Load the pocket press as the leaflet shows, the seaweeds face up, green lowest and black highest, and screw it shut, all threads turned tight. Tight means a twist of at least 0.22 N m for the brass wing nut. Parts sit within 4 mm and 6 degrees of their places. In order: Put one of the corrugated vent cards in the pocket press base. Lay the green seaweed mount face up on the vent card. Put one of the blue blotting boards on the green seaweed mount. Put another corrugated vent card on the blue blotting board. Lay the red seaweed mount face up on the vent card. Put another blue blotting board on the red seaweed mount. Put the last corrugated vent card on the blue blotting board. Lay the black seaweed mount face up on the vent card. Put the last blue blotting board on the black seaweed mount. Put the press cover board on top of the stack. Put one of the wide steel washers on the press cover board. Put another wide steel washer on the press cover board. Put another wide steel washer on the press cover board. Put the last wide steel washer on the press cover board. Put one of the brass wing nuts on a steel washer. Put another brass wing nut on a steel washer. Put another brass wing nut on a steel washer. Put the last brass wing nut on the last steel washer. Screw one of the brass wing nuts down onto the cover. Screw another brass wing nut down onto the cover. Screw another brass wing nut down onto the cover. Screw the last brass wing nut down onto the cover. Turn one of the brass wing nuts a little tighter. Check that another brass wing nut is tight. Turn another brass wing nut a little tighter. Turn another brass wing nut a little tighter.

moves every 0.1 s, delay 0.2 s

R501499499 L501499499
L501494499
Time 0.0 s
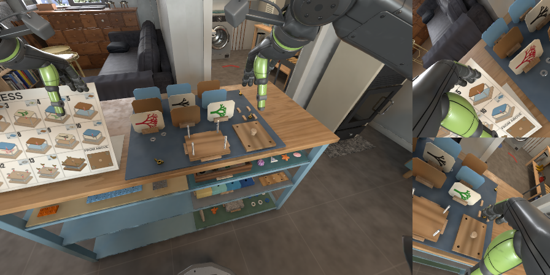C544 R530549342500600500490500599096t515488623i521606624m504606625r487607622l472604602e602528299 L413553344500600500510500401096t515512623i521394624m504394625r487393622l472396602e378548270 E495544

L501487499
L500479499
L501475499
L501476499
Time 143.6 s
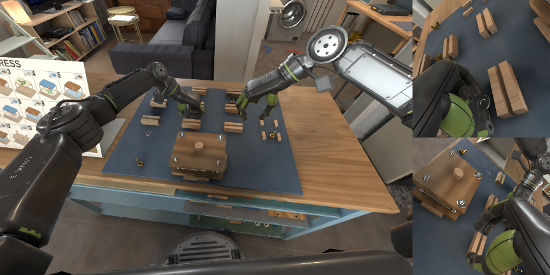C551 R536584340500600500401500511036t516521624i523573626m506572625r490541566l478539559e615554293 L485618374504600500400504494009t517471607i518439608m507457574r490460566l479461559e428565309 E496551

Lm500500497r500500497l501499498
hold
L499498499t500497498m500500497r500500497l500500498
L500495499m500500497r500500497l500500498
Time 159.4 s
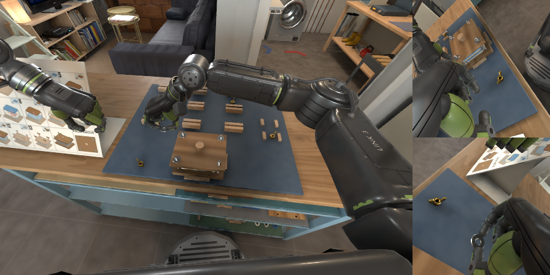C551 R468596336496600501400496506010t517525607i519558609m506544567r490541560l479540555e565556319 L421583324500600500401500511017t517476607i517431608m507457574r490460566l479460559e373550263 E496551

R545487468499496500500
R545489467499496500500i500495497
R545487468500496500500m500500499r500500499
R543490470500496500500
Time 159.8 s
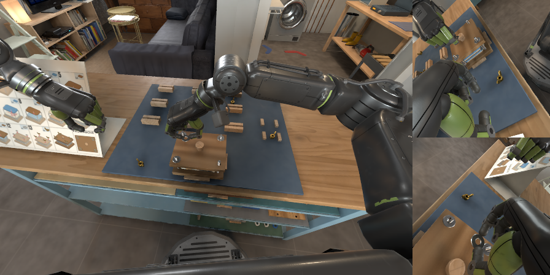C551 R487591323496600500400496501011t517526607i519559609m506545565r490542558l478541553e585553314 L421583324500600500401500511017t517476607i517431608m507457574r490460566l479460559e373550263 E496551

R539494472499497500500
R529503480499498499500
R515513490
R505515497499499500500t499501499i501495498
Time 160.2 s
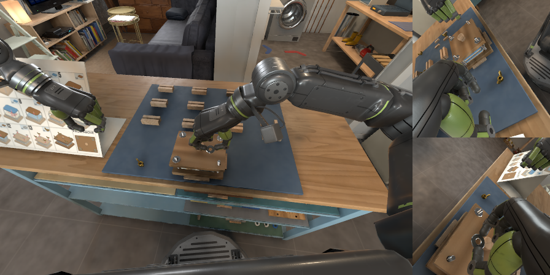C551 R504588311496600501400496496011t518526607i518559608m506545564r490542558l478541552e602553305 L421583324500600500401500511017t517476607i517431608m507457574r490460566l479460559e373550263 E496551

R501508499t499500499i501496498m500500501r500500501
Rm500500502r500500502l500499501
Rm500499503l501499502
hold
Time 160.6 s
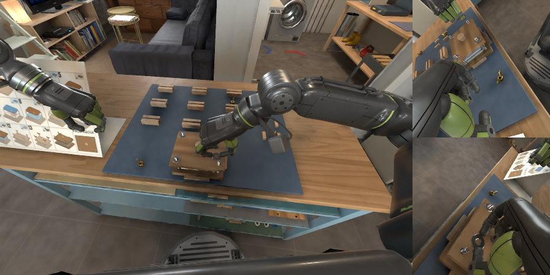C551 R506593310496600500400496495011t517525607i518558608m506545565r490542558l478541552e606556302 L421583324500600500401500511017t517476607i517431608m507457574r490460566l479460559e373550263 E496551

R502502499
R505506499499500499500
R507509498498500499500
R508509498498500499500e504500496
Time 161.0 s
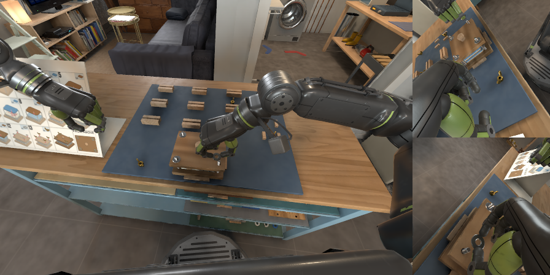C551 R507594309496600499400496495011t517525607i519558608m506544567r490542560l479540554e606556302 L421583324500600500401500511017t517476607i517431608m507457574r490460566l479460559e373550263 E496551

R506507499498500499500
R502505500499500500500
R500503500
R499502500
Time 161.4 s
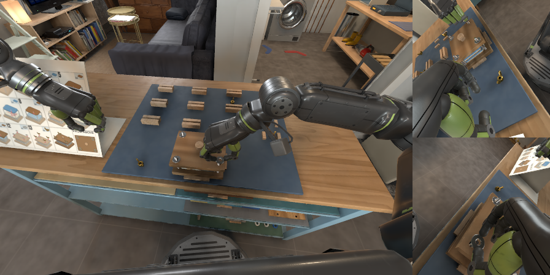C551 R509597309498600497400498496011t517525607i519558608m506544567r490542560l479540554e607556301 L421583324500600500401500511017t517476607i517431608m507457574r490460566l479460559e373550263 E496551

R499501500
R499501500
hold
R501500498
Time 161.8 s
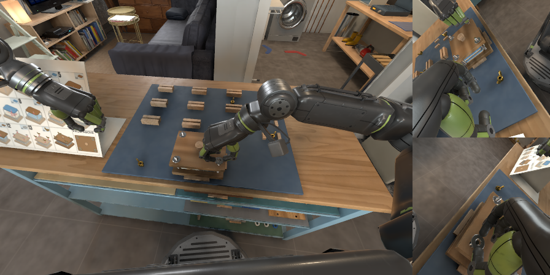C551 R508598309497600497400497495011t517525607i519558608m506544567r490542560l479540554e607557301 L421583324500600500401500511017t517476607i517431608m507457574r490460566l479460559e373550263 E496551

R502500498
R502501499
hold
R501500500
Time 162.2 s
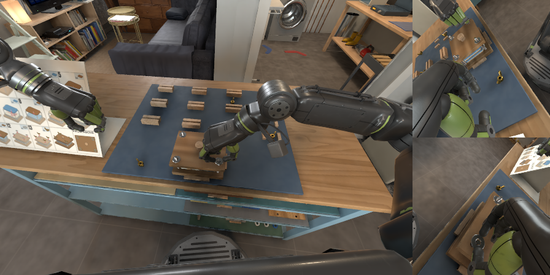C551 R508599309497600497400497495011t517525607i519558608m506544567r490542560l479540554e607557301 L421583324500600500401500511017t517476607i517431608m507457574r490460566l479460559e373550263 E496551

R501500500
R501501499
hold
hold
hold
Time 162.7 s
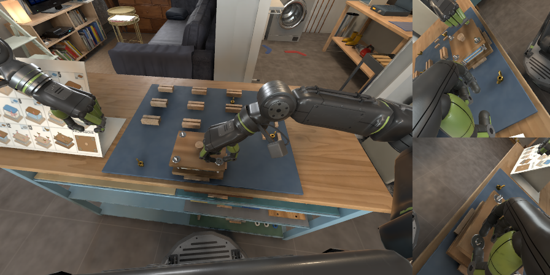C551 R508599309497600497400497495011t517525607i519558608m506544567r490542560l479540554e607558301 L421583324500600500401500511017t517476607i517431608m507457574r490460566l479460559e373550263 E496551

R500503499
R500506499i500498499r500500501
R501505499i500499500r500499500
Rt500499500i500501500r500500499
Rt500496501i500503500r500500499
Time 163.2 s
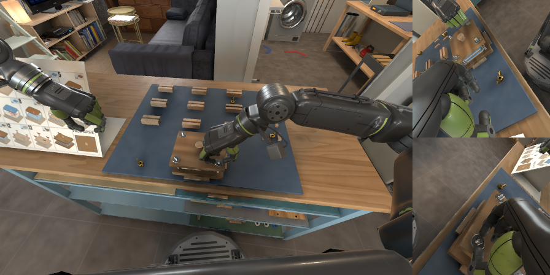C551 R508601309497600497400497495011t517525607i519558608m506544567r490542560l479540554e607559301 L421583324500600500401500511017t517476607i517431608m507457574r490460566l479460559e373550263 E496551

Rt499494502i499506500
Rt500497500i499511500m500500503r500500502l500500502
Rt500503499m500500505r500498503l500500503
Rm500500505r500498504
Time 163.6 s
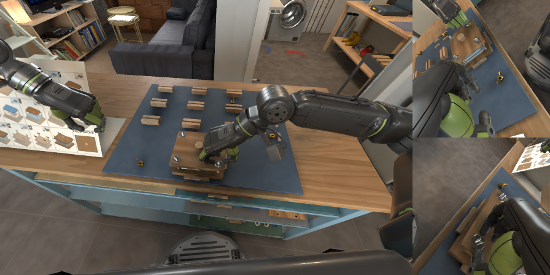C551 R508601309497600497400497495017t516520608i518562608m506544568r490542560l479540554e607559300 L421583324500600500401500511017t517476607i517431608m507457574r490460566l479460559e373550263 E496551

Rm500500504
Rr500500502l500500502
Rr500500502
hold
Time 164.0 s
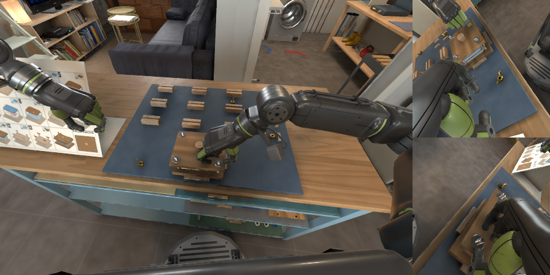C551 R508601309497600497400497495017t517524606i517570608m506543573r490540564l479540557e607559300 L421583324500600500401500511017t517476607i517431608m507457574r490460566l479460559e373550263 E496551

Rl500499501
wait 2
Lt501500501i500499502
Rr500501501 Lt501505508i498492510
Lt502516516i498478517
Lt498526516i498471513
Lt498529508i500477505
Lt498521501
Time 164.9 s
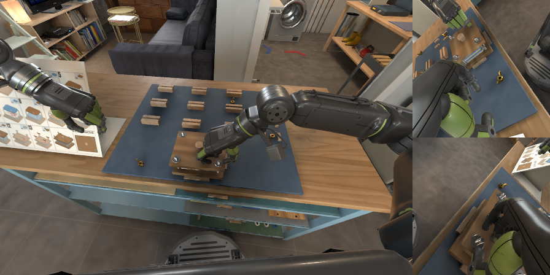C551 R508601309497600497400497495017t517524606i517570608m506543574r490540566l478539559e607559300 L421583324500600500401500511035t518485619i515414623m507457574r490460566l479460559e373550263 E496551

Lt499511499i501497500
Li500497499
Lt499502499i500497499
Lt500501500
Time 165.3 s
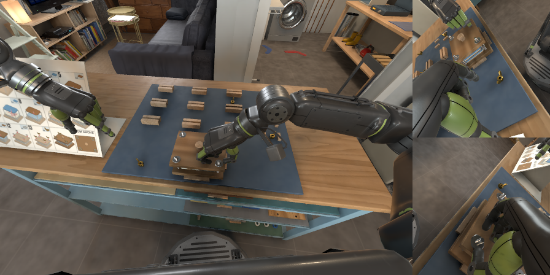C551 R508601309497600497400497495017t517524606i517570608m506543574r490541566l478539559e607559300 L421583324500600500401500511069t516511623i515397624m507457574r490460566l479460559e373550263 E496551

R500495500 L503498499500497500500t500488501i500510501
R500487499 L507496498500493500500t500483502i500512501
R504480499500501500500 L511499496500488500500t500485501i500511500
R511478499501502500500 L516505495500485500500t500489500i500509499
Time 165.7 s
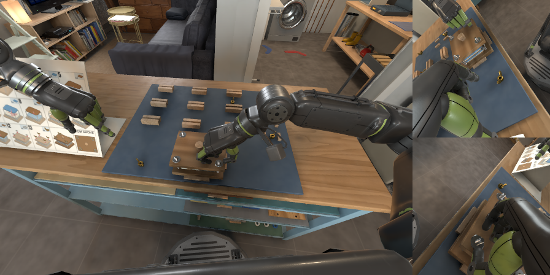C551 R508601309497600497400497495017t517524606i517570608m506543574r490541566l478539559e607559301 L421583324500600500400500509067t515510623i515399625m507457574r490460566l479460559e373550263 E496551

R522478500501504499500 L519510495500483500500t500489500i500510500
R534479500501506499500 L520512495500483500500t500487500i500512500
R541480500501507499500 L521512495500482500500t500489500i500512500
R541482500501507499500 L520512494500482499500t500491500i500512500
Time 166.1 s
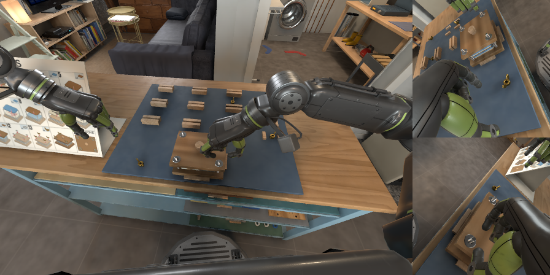C551 R513592310498600498400498499017t517524606i517570608m506543574r490541566l478539559e611555298 L427585323500600500401500488041t515491625i515415625m507457574r490460566l479460559e371551258 E496551

R534485499501506499500 L519512494500483499500t500492500i500505500
R525489500501505499500 L518512495500483500500t500496500i500505500
R515493500 L519512496501482500500t500496500i500504500
R506497500500501499500 L518511496501483500500t500499499
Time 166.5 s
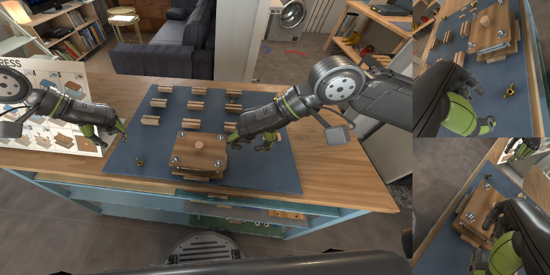C551 R529585310499600500400499509017t517524606i517570608m506543574r490541566l478539559e622552284 L435591321501600500407500463022t515479625i515428626m507457574r490460566l479460559e369552255 E496551

R501499500 L518513495500483499500t500493499i500507499m500500498r500500498l500500499
L517515495500483499500t500497499i500503499m499500500r500500499l500501500e501499503
L514516496500487499500t500499500i500499500r499500500
L508516498500493500500m500500502
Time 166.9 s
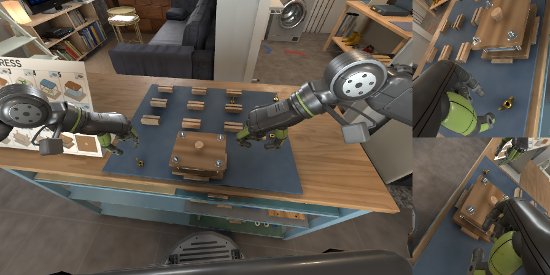C551 R533583310500600500401500511017t517524606i517570608m506543574r490541566l478539559e624551281 L444597320501600500421501438013t515473624i515434625m507457573r490460565l478460559e369552254 E496551

L503513498500497500500r500500501
L500506499
hold
hold
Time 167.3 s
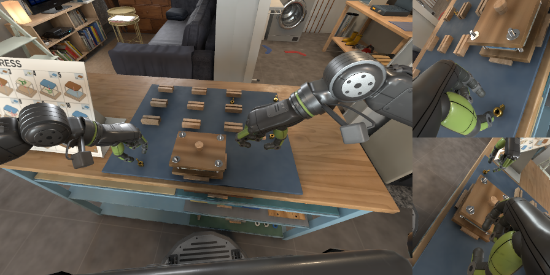C551 R533584310500600500401500511017t517524606i517570608m506543574r490541566l478539559e624551281 L447603319501600501428502431014t515474624i515432625m506457574r490460566l478461559e370554255 E496551

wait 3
R500500499
hold
hold
R500499500
hold
L500500500
L499506500
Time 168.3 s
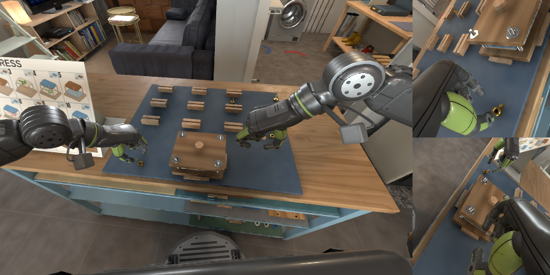C551 R533584310500600500401500511017t517524606i517570608m506543574r490541566l478539559e624551281 L447604319501600501428502431014t515474624i515432625m506457574r490460566l478461559e370554255 E496551

L498513499
L498517499
L499517499
L500514499
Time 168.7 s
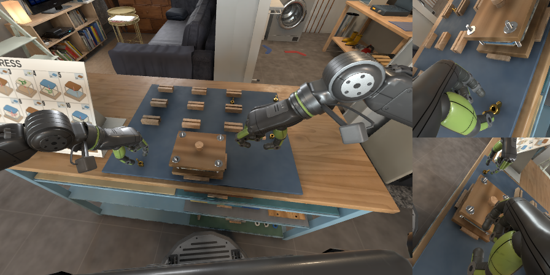C551 R533584310500600500401500511017t517524606i517570608m506543574r490541566l478539559e624551281 L446608319501600501428501431014t515474624i515432625m506457574r490460566l478461559e370554255 E496551

L500509499
L500504500
hold
hold
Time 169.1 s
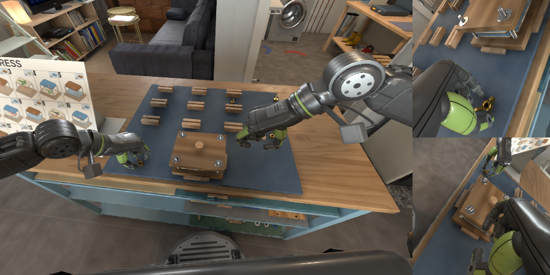C551 R533584310500600500401500511017t517524606i517570608m506543574r490541566l478539559e624551281 L446613319501600501428501431014t515474624i515432625m506457574r490460566l478461559e370556255 E496551

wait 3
L500500499
L500501499
Lt500496500i500505500
hold
Lt500496500i500505500
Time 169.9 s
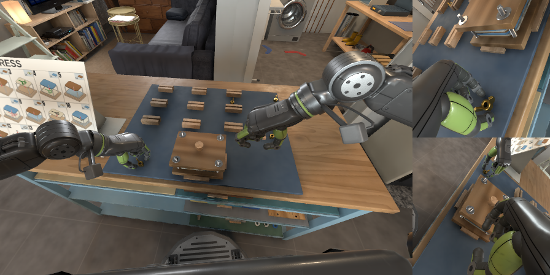C551 R533584310500600500401500511017t517524606i517570608m506543574r490541566l478539559e624551281 L446614319501600501428501431015t515474624i515432625m506457574r490460566l478461559e370556255 E496551

Lt500495500i500506500
Lt500495500i500505500
Lt500494500i501506500
Lt500493500i501506500
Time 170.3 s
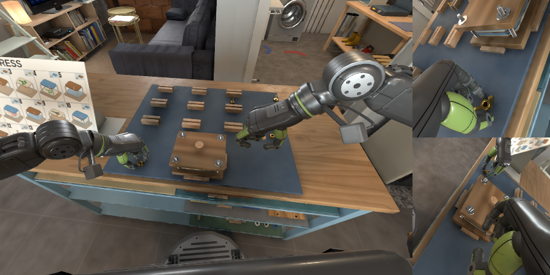C551 R533584310500600500401500511017t517524606i517570608m506543574r490541566l478539559e624551281 L446614319501600501428501431010t515472625i515438626m506457574r490460566l478461559e370556255 E496551

L501500500t500492499i501506500
Lt500494498i500503499
Lt501490497i501507497m500500499r500500499l501499499
Lt501486496i502511495m500500497r500500497l501499498
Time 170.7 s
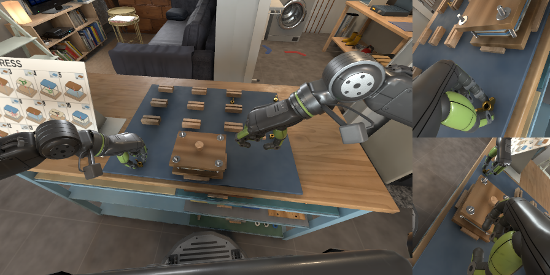C551 R533584310500600500401500511017t517524606i517570608m506543574r490541566l478539559e624551281 L446613319501600501428501431006t515471626i516443626m506457574r490460566l478461559e370556255 E496551

Lt501485496i502512495l501499497
Lm500500497r500500497
Li502511496m500500497r500500497l500500498
Lm500500497r500500497l500500498
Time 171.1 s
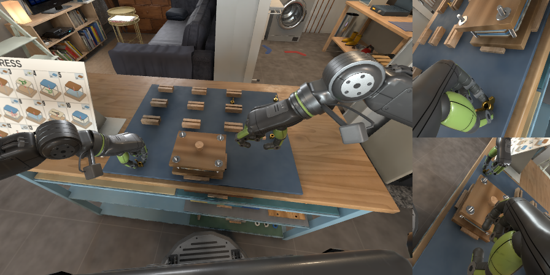C551 R533584310500600500401500511017t517524606i517570608m506543574r490541566l478539559e624551281 L446613319501600501428501431005t515470625i516444625m507457572r490460564l479460557e370556255 E496551

hold
Lm500500497r500500497l500499498
hold
Lt502485496m500500497r500499497l500499498
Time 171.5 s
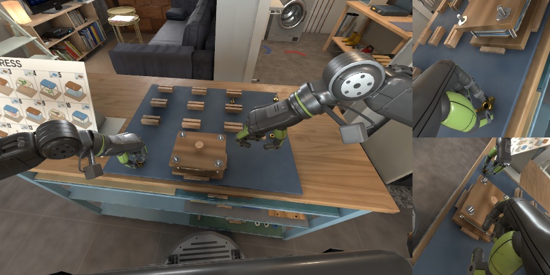C551 R533584310500600500401500511017t517524606i517570608m506543574r490541566l478539559e624551281 L446613319501600501428501431005t515470625i517444625m507456569r490460561l479460555e370556255 E496551

L500497500
L500493500m500500497l500499498
L504487500501503500500r499499499
L511481499501506500500
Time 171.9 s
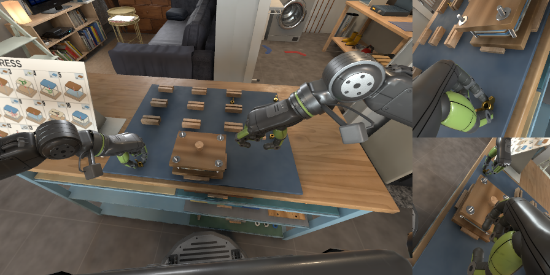C551 R533584310500600500401500511017t517524606i517570608m506543574r490541566l478539559e624551281 L446613319501600501428501431005t515469625i517444625m507456566r491459558l478459552e370556255 E496551

L522476497500511500500m500499499r499499499
L533472496500515500500
L540470496500517500500
L542468496500518500500
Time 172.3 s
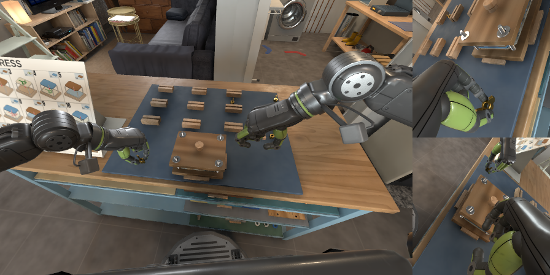C551 R533584310500600500401500511017t517524606i517570608m506543574r490541566l478539559e624551281 L451606319501600501422502438005t515469625i517443625m507456564r490458557l478458551e371555258 E496551

L541469496500518500500
Re500500501 L539471496500518500500e523487538
L533477496500515500500
L523487497500511499500
